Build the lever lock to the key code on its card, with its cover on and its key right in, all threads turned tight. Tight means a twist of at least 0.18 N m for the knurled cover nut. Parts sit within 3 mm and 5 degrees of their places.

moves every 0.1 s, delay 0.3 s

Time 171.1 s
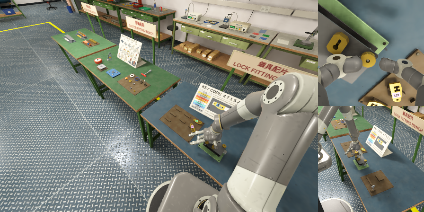C551 R588709333500600500401500510025t500475658i530618663m500523660r470624657e579550292

R500499500i500505496
Ri500503497
hold
hold
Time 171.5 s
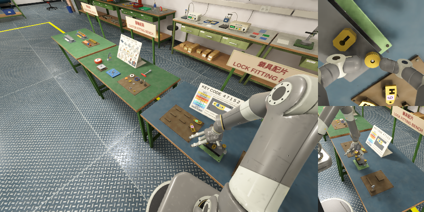C551 R589709333500600500400500500026t500474658i530623659m500523660r470624657e581551292

hold
R500501500t500505500m500495500
R500501500
Rm500499500
Rt500504500
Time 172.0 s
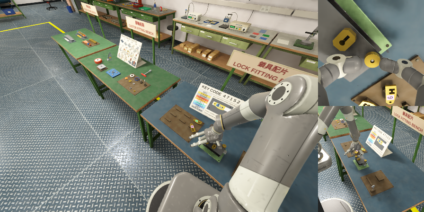C551 R589709333500600500400500500025t500475658i530624657m500523660r470624657e581551292

hold
Rt500503500
Rt500501498i500499501m500494497r500499501
Ri500496503m500493497r500496503
R500500500500503500500t500501498i500494505m500492497r500494505
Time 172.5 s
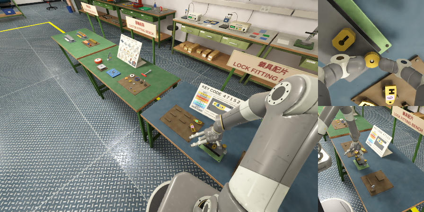C551 R589709333500600500400500500019t500480658i530624657m500522660r470624657e581551292

R500500500500511500500i500494505m500493498r500494505
R501500500500519500500t500503499i500496504
R501500500500524500500t500503498i500496503m500493497r500496503
R501500501500526500500t500504498m500493497r500497503
R501500501500527500500i500499500m500492497r500497503
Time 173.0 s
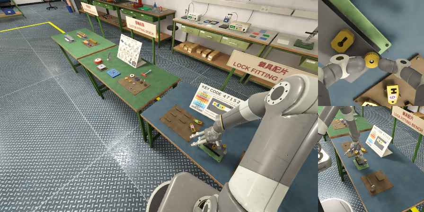C551 R589709333500600500401500512018t500479658i530619662m500520660r470619662e580551293

R501500501500527500500t500505497i500498501m500491496r500497502
R501500500500527500500i500498502m500490496r500501499
R501500500500527500500t500506497i500497502m500489495r500502498
R501500500500527500500i500497502m500488495r500498501
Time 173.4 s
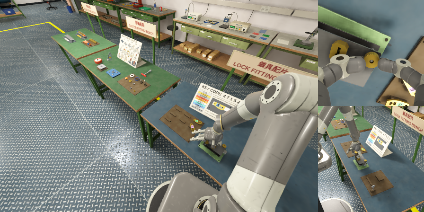C551 R589709333500600500413500550018t500479658i530615664m500520660r470616665e576551294

R501500500500527500500t500507496i500497502m500487494
R500501500500527500500r500495503
R500501500500526500500t500508496i500498502m500486493r500496503
R500500499499524500500
